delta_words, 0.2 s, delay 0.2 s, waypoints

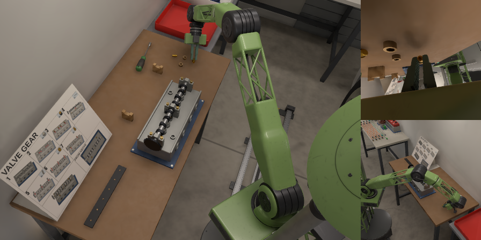R 197 1177 1244, 1 71 -70, 100 0 1, 11. Base. Camera 1205, 9 81 58, 99 -11 0

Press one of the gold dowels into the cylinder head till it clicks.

R left 28 up 34 near 44 tipaway 14 cw 17 tipright 2 close 11 B500500500
